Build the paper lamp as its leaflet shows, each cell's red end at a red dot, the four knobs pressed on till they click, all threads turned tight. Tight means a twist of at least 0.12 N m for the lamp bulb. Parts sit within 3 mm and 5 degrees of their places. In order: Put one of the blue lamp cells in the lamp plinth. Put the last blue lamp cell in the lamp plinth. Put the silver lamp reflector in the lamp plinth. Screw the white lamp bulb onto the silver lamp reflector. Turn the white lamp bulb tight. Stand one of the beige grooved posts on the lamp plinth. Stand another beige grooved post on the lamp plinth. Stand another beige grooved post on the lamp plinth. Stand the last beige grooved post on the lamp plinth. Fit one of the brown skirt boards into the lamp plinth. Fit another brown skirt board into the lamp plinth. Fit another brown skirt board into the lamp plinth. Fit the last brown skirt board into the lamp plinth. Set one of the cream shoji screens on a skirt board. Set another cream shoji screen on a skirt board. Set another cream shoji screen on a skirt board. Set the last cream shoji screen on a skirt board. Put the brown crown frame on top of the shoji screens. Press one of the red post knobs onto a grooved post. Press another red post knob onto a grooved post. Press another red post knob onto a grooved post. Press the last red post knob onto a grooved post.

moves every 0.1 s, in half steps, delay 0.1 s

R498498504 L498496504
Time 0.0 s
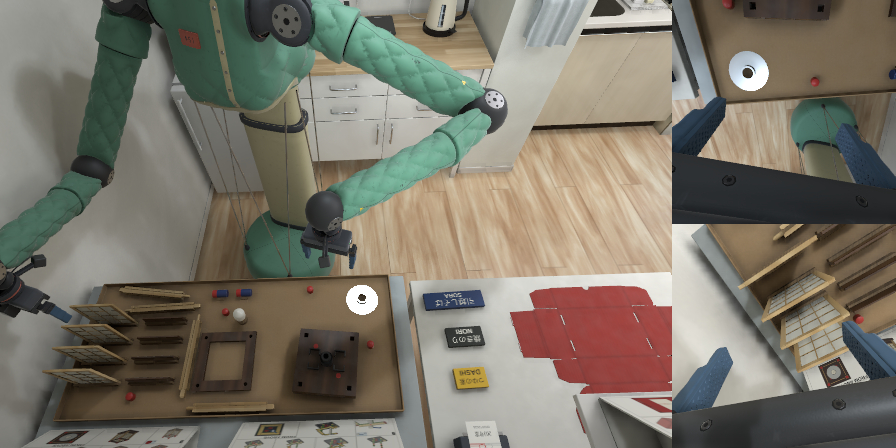C555 R312721338500600500596500471110e301711456 L492715369500600500404500529110e593656445

L512496510
L532496520
R500496503 L546496529
L551494532
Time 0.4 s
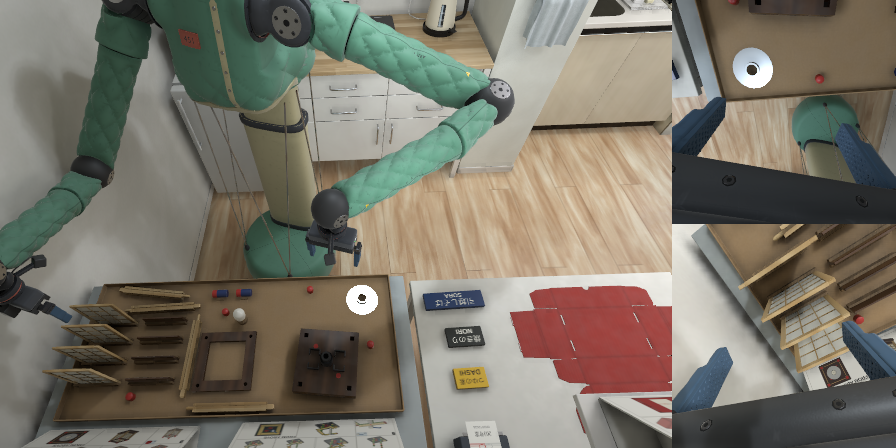C555 R312721338500600500596500471110e301711456 L498715372500600500404500529110e598644449

L551494532
L548494529
L546494529
L548494529e496378496
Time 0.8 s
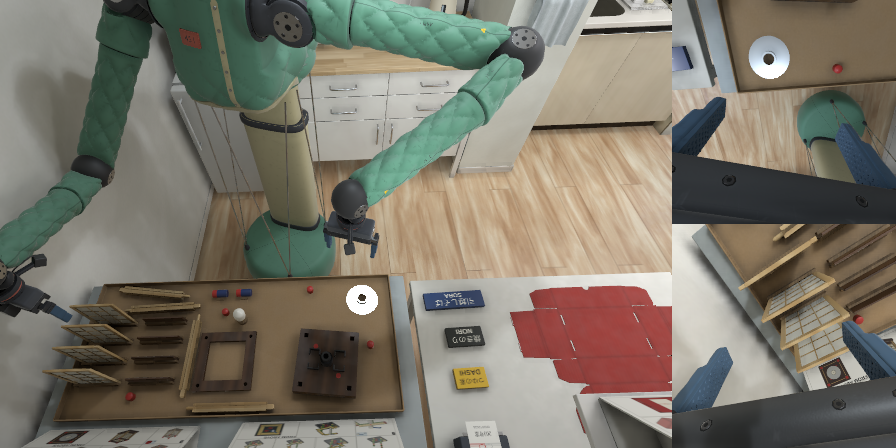C555 R312721338500600500596500471110e301711456 L510715378500600500404500529110e601611449

L553494530e497408511
L554494532e496426517
L565494541e489410515
L581494550e482394519
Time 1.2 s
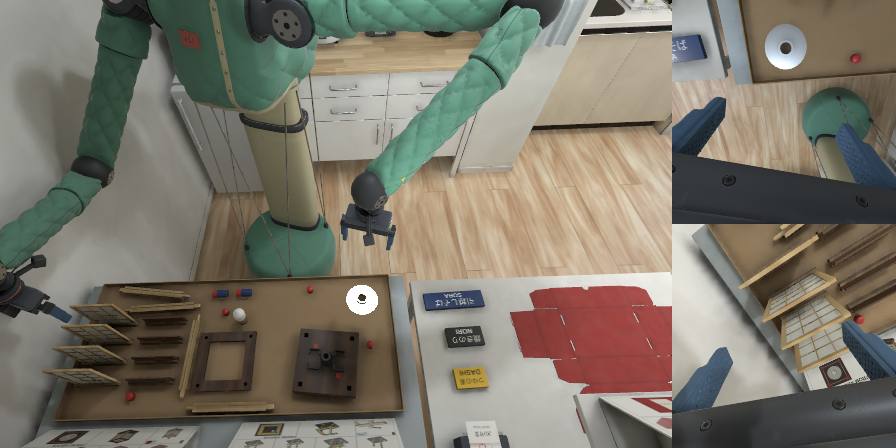C555 R312721338500600500596500471110e301711456 L524714386500600500404500529110e599584452

L594494555
L599494558
L604492560
L605494561
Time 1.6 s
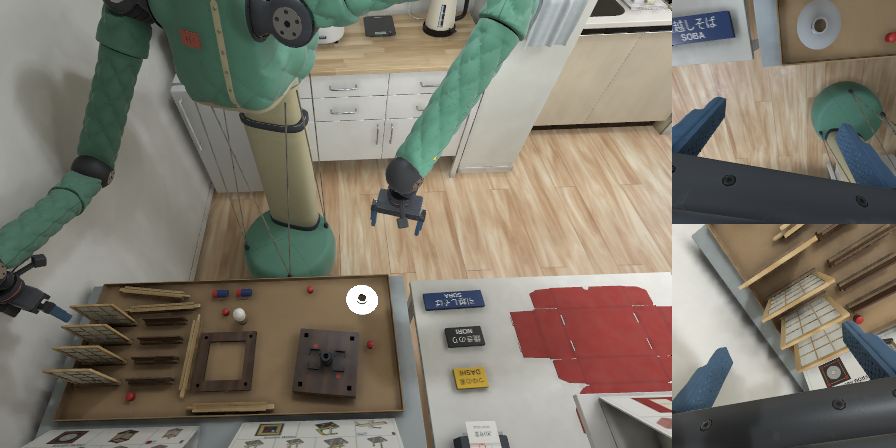C555 R312721338500600500596500471110e301711456 L544714396500600500404500529110e593560459

L604494560
L604494560
L602494561
L605494561
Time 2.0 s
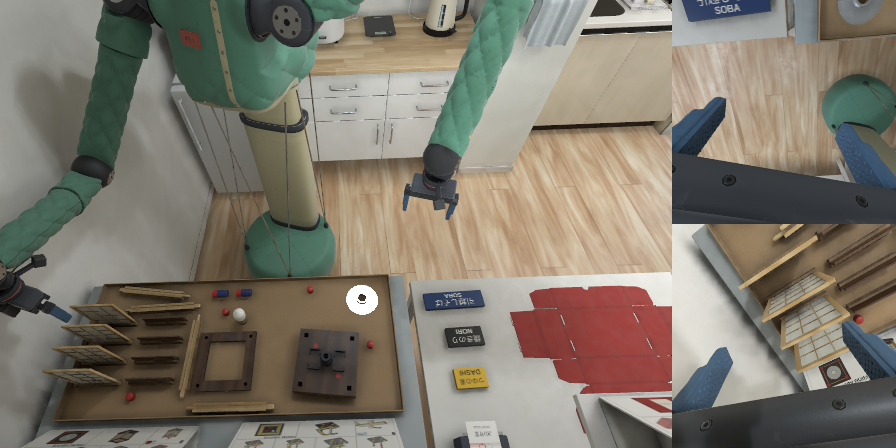C555 R312721338500600500596500471110e301711456 L567713408499600500404499529110e589547467

L604494560
L605494561
L602494561
L605494561
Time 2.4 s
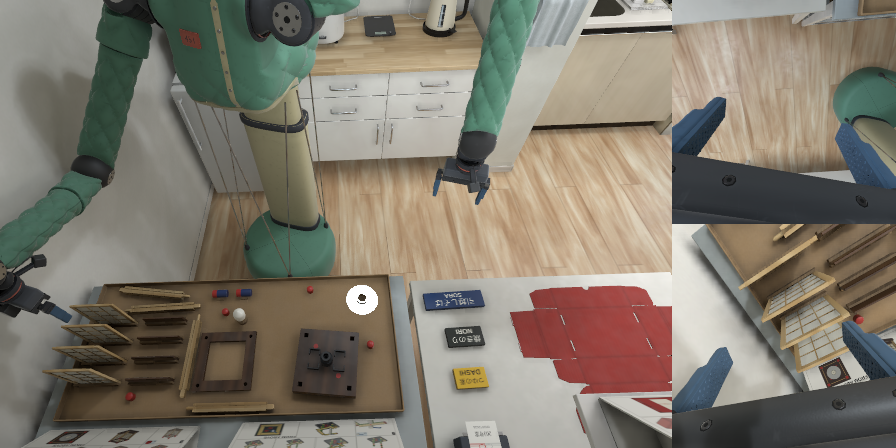C555 R312721338500600500596500471110e301711456 L590713421499600500404499529110e589544478

L599494558
L588494552
L572494543
L551496532
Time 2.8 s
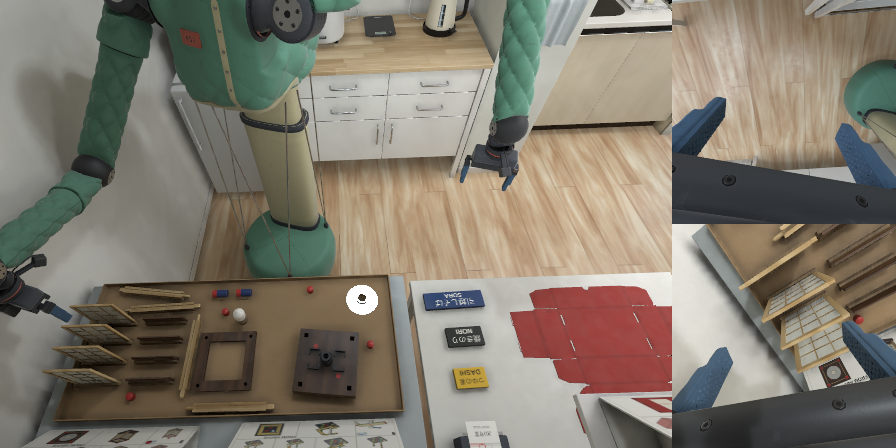C555 R312721338500600500596500471110e301711456 L611712432499600500404499529110e592547492

L532496520
hold
hold
hold
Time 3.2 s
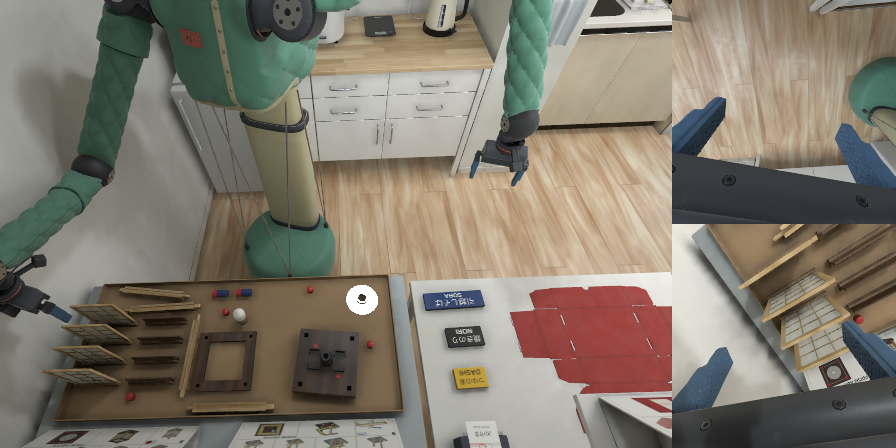C555 R312721338500600500596500471110e301711455 L614712433500600500404500529110e593548494

L498496504
hold
hold
L498494507
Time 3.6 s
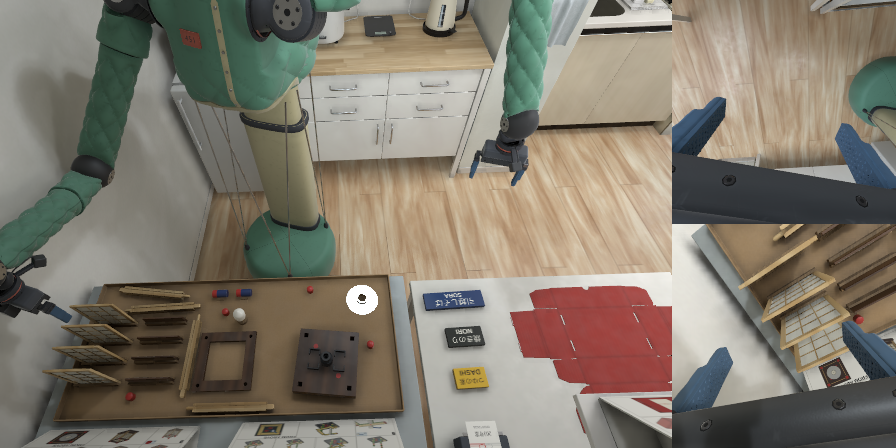C555 R312721338500600500596500471110e301711455 L614712433500600500404500529110e593548494

hold
L498494504
hold
hold
hold
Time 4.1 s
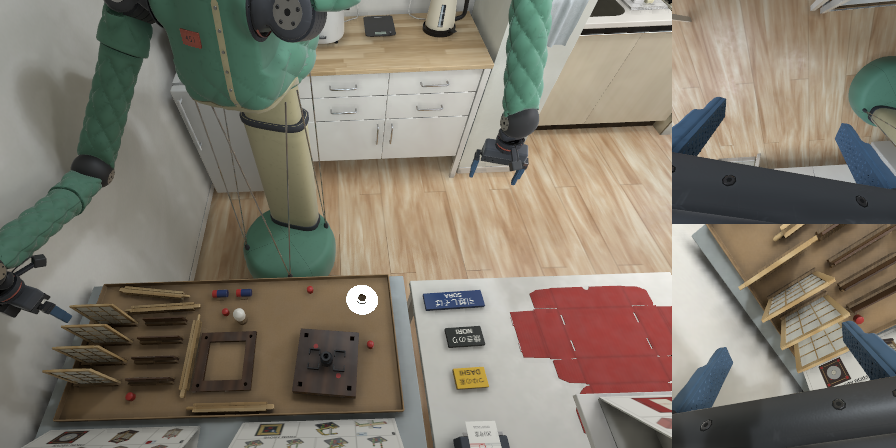C555 R312721338500600500596500471110e301711455 L614712434500600500404500529110e592547495

B500501501
B501505502
B503511505
B505517507
L503502500 B506522509
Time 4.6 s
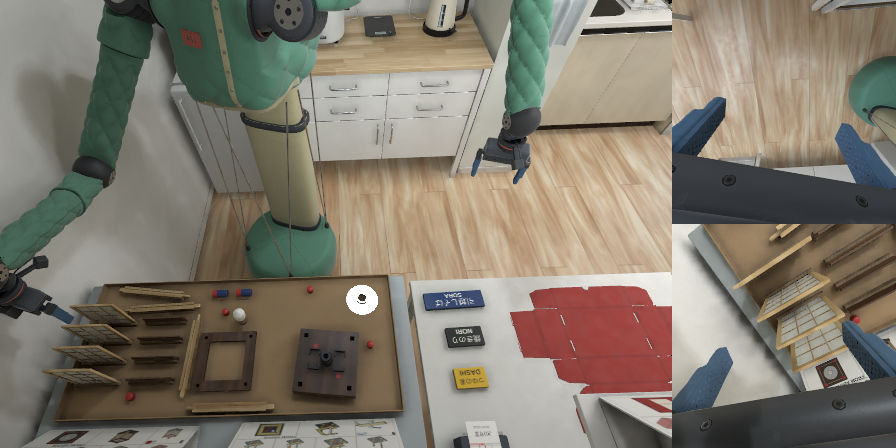C555 R316721335500600500596500472110e306711451 L617711435500600500404500528110e597548495

B507526512
B508531514
B509535515
B509539517
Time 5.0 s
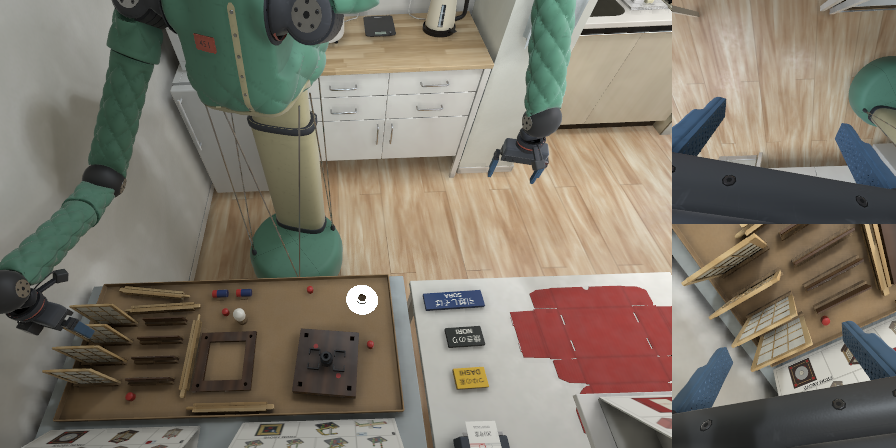C555 R338721323500600500597500477110e321711440 L635712435500600500403500523110e610548495

B510542519
B511545520
B512547521
B512548522
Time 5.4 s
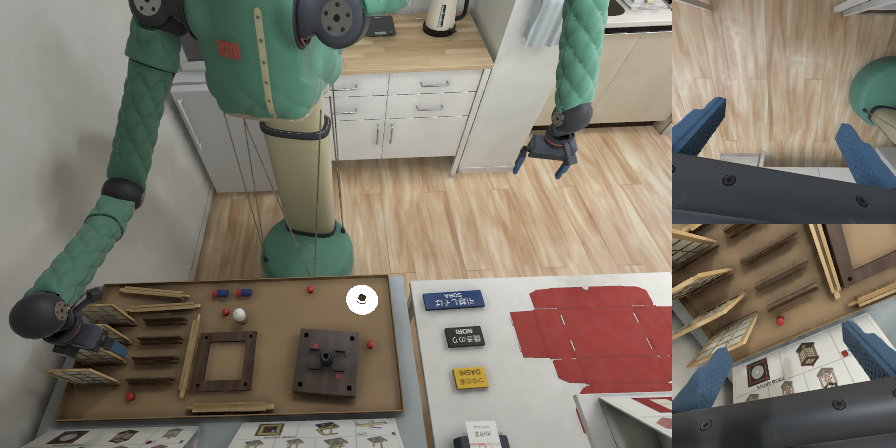C555 R368721309500600500598500482110e344711424 L657712438500600500402500518110e629548496

B511547521
B511546521
B512546521
B511544519
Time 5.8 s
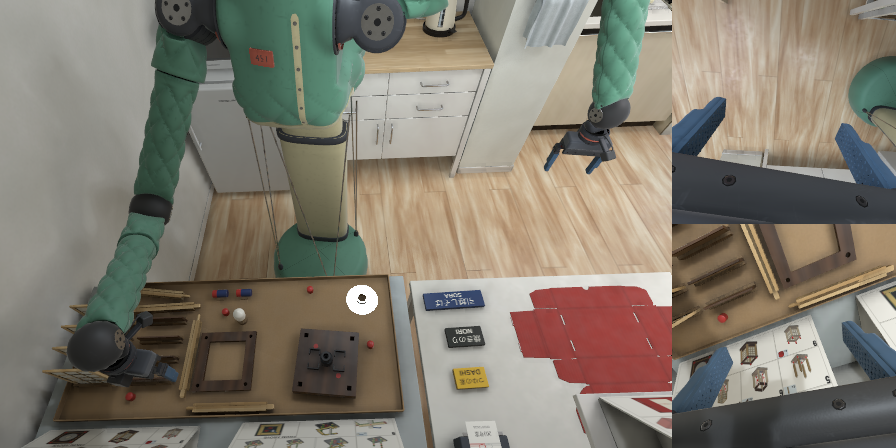C555 R400721295500600500599500489110e369711409 L681712443500600500401500511110e648547500

B511542518
B510539517
B509537517
B508531514
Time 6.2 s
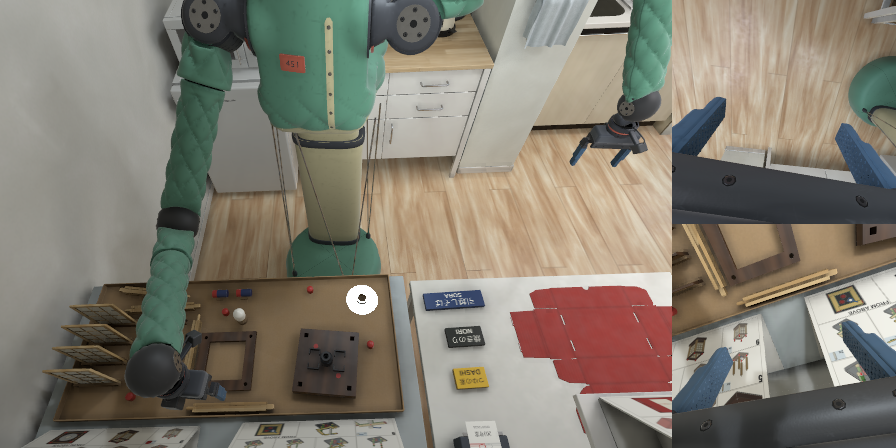C555 R425721286500600500600500493110e390711398 L698712447500600500400500507110e665547503

B507528512
B506523510
B505517508
B503512506
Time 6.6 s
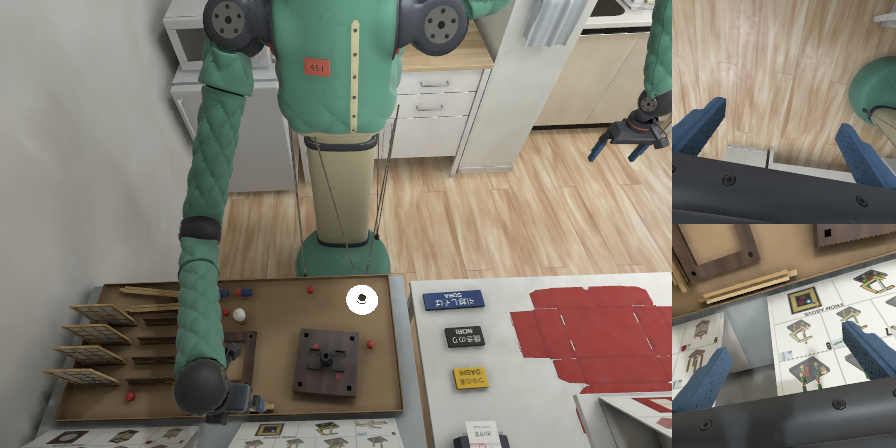C555 R445721280500600500600500497110e403711392 L712712451500600500400500503110e674547505

B501507503
hold
R497496503
hold
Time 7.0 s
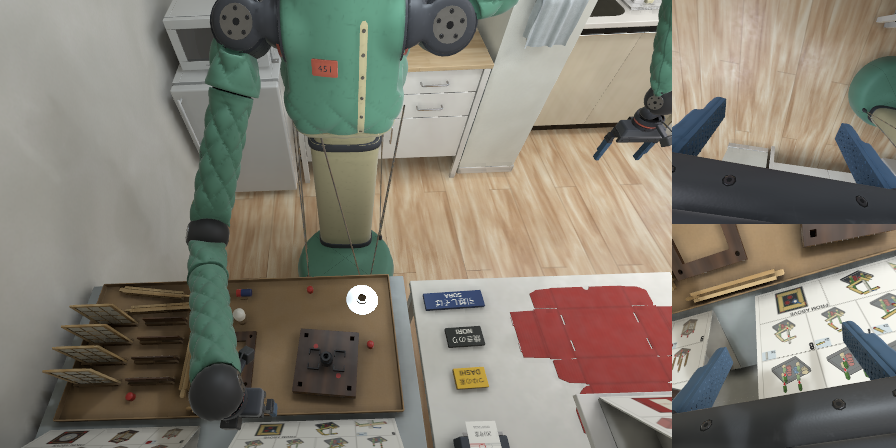C555 R447721280500600500600500498110e406711391 L713712452500600500400500502110e676547505

hold
hold
hold
R497496503
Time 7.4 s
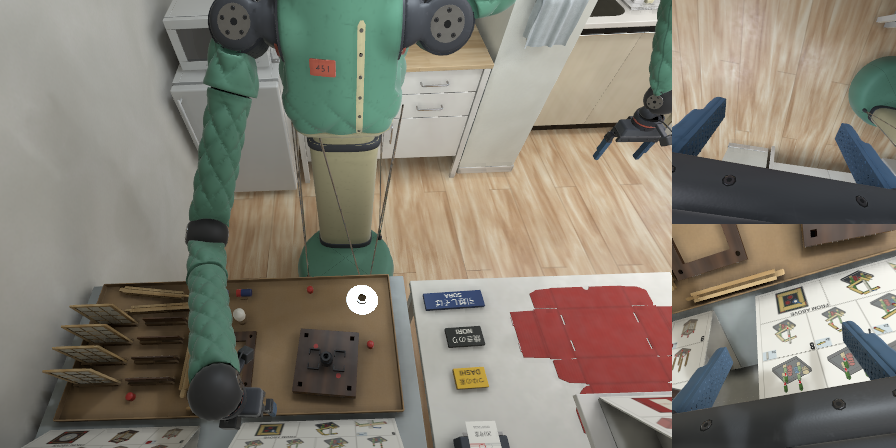C555 R447721280500600500600500498110e406711390 L714712452500600500400500502110e677547505

R494496503499500501500
R493494504496500501500e492492494
R493494504494500503500e482490495
R490492504493500504500e478486496
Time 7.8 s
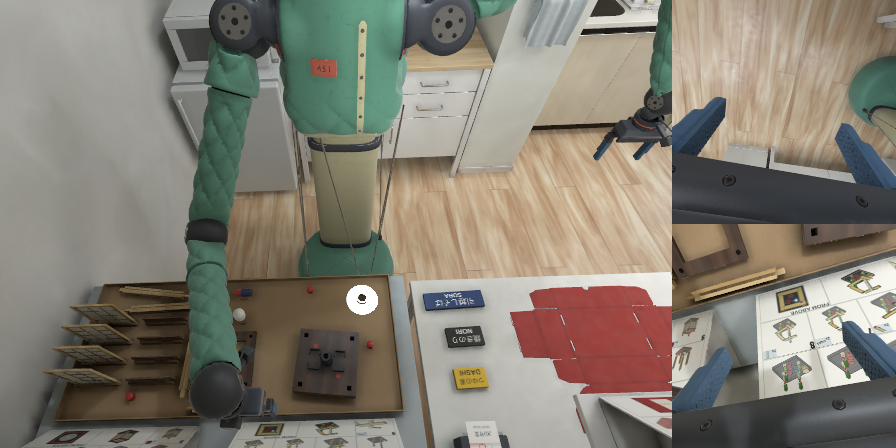C555 R447720280499600498600501498110e403710391 L714712452500600500400500502110e676547505

R490492504491498505500e472484496
R491492505488498505500e466484499
R491494508488498505500e459482500
R490496509488496505500e455478501
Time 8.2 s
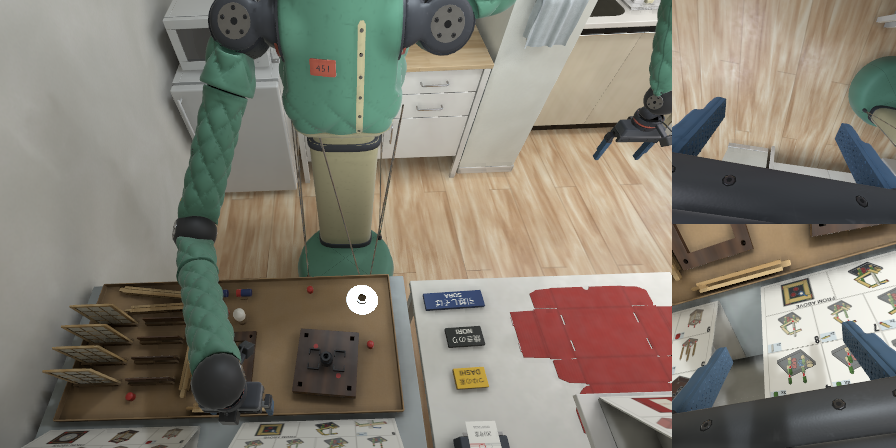C555 R445719280494599491600506498110e394708392 L713712452500600500400500502110e677547505

R488500514488496505500e449476504
R486504521488496505500e443474506
R486506526488496505500e440472509
R489512532488494505500e437468512
